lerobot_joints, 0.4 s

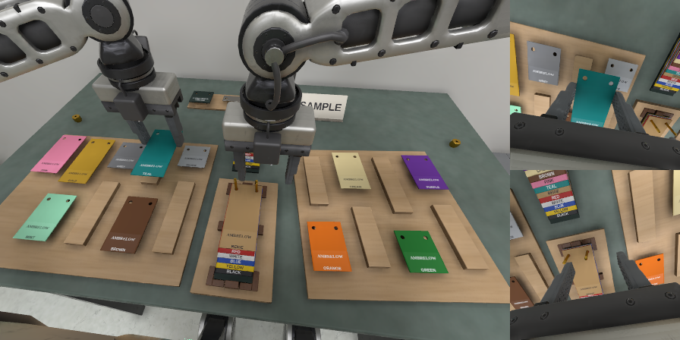R joints 108 13 -101 109 -76 78 -88, 337 15 85, 0 0 -100, 2 -100 0, 66. L joints 82 54 -74 114 89 -100 60, 403 219 83, 1 0 -100, 1 -100 0, 57. Torso joints 358. Base. Head 6 52. Camera 115 9 375, 62 7 -78, 11 -99 0
{"right_j1.pos": 107.7, "right_j2.pos": 12.8, "right_j3.pos": -101.1, "right_j4.pos": 108.8, "right_j5.pos": -75.6, "right_j6.pos": 77.9, "right_j7.pos": -88.3, "right_grip.pos": 60, "left_j1.pos": 81.9, "left_j2.pos": 54.1, "left_j3.pos": -74.3, "left_j4.pos": 113.9, "left_j5.pos": 89.1, "left_j6.pos": -99.9, "left_j7.pos": 59.8, "left_grip.pos": 52, "t1.pos": 358.1, "forward.pos": 0.0, "left.pos": 0.0, "turn_left.pos": 0.0, "pan.pos": 6.2, "tilt.pos": 51.6}

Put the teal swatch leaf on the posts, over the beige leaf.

{"right_j1.pos": 107.9, "right_j2.pos": 27.4, "right_j3.pos": -103.8, "right_j4.pos": 109.9, "right_j5.pos": -76.8, "right_j6.pos": 79.7, "right_j7.pos": -103.4, "right_grip.pos": 60, "left_j1.pos": 84.3, "left_j2.pos": 43.9, "left_j3.pos": -75.9, "left_j4.pos": 122.9, "left_j5.pos": 92.0, "left_j6.pos": -100.5, "left_j7.pos": 79.4, "left_grip.pos": 48, "t1.pos": 355.5, "forward.pos": 0.1, "left.pos": 0.0, "turn_left.pos": 0.0, "pan.pos": 6.2, "tilt.pos": 51.6}
